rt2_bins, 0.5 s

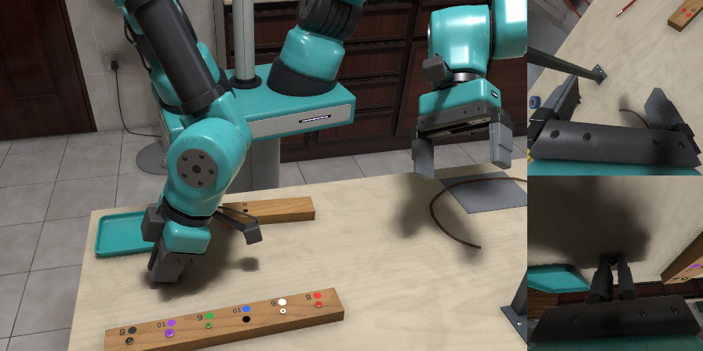R 604 -325 20, -1 -41 -91, 100 -2 0, 11. L 688 76 159, 69 -34 -64, -71 -45 -54, 94. Camera 1087 -343 514, -77 27 -58, 34 94 -1

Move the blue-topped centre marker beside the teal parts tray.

0 128 128 128 128 128 128 187 128 128 128 128 128 128 0
